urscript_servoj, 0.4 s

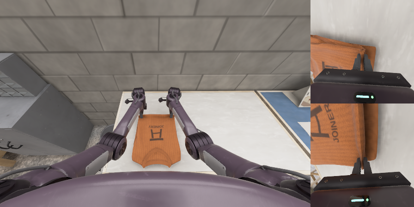R joints 34 -8 -14 50 32 -101 -107, 546 -122 78, -26 1 -97, 97 1 -26, 8. L joints 34 -9 -14 50 27 -100 79, 544 106 78, -26 -1 -96, 97 0 -26, 9. Torso joints 866. Base. Head 0 52. Camera 132 0 770, 61 0 -79, 0 -100 0
servoj([0.5909, -0.1385, -0.2437, 0.8811, 0.5590, -1.7577, -1.8646]) # right
rq_move(236) # right
servoj([0.5866, -0.1592, -0.2383, 0.8803, 0.4755, -1.7538, 1.3825]) # left
rq_move(235) # left
set_torso([0.866])
set_base([0.000, 0.000, 0.0000])
set_head([0.0005, 0.9093])

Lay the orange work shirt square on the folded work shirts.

servoj([0.7402, -0.1801, -0.1523, 0.5960, 0.4791, -1.6637, -1.8215]) # right
rq_move(244) # right
servoj([0.7280, -0.1969, -0.1552, 0.6083, 0.4157, -1.6588, 1.4100]) # left
rq_move(243) # left
set_head([-0.0023, 0.9098])
